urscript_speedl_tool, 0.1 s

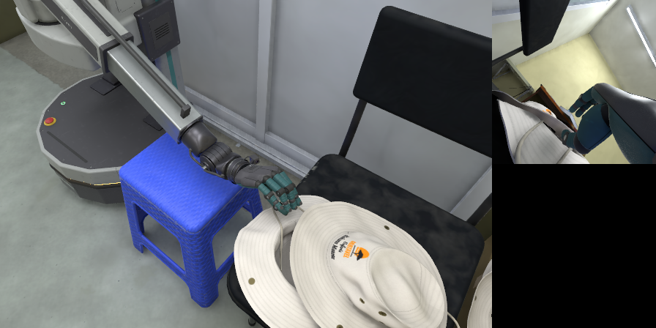R 96 681 420, 57 39 -72, 42 -90 -16, 35, tips 15 23 122, 21 72 123, 4 73 123, -12 73 120, -27 73 107. Camera 1278, 0 78 62, 100 0 0

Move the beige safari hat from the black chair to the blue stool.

speedl(in_tool([0.009, 0.042, 0.091, 0.00, 0.00, 0.00]), a=5)
rq_move(159)
set_thumb([0.000, 0.000, 0.000])
set_index([0.000, 0.000, 0.000])
set_middle([0.000, 0.000, 0.000])
set_ring([0.000, 0.000, 0.000])
set_little([0.000, 0.000, 0.000])
